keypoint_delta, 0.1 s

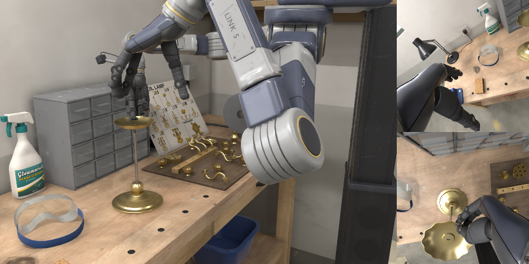R -196 279 1133, 16 57 -80, -10 82 56, 0, tips 15 42 123, 23 52 124, 5 52 124, -10 43 56, -22 41 51. L -82 123 694, 0 100 0, 96 0 -28, 96, tips 15 12 123, 21 -106 124, 4 -106 125, -13 -107 122, -28 -104 102. Base. Camera 536, 0 28 96, 100 0 0

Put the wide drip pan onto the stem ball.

R500502499501499501501499501t506535479i495481489m500484490r500500500l500500500 L500500500500500500500500500 B500500500
